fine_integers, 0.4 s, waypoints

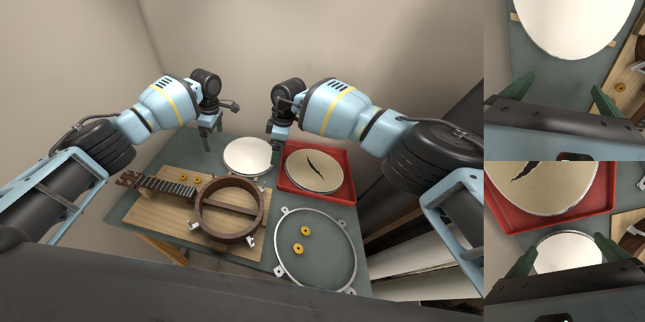R 607 -52 74, 0 0 -100, -99 13 0, 110. L 638 183 73, -1 0 -100, -99 13 1, 110. Base. Camera 165 10 501, 65 9 -75, 14 -99 0
60749,-5213,7374,-20741,23585,60,10995,63750,18301,7281,20719,-23547,-117,10977,0,0,0

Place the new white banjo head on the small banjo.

62307,-6879,6960,-20897,23447,58,10995,65126,16604,6843,20924,-23471,-47,11000,-1,16,0
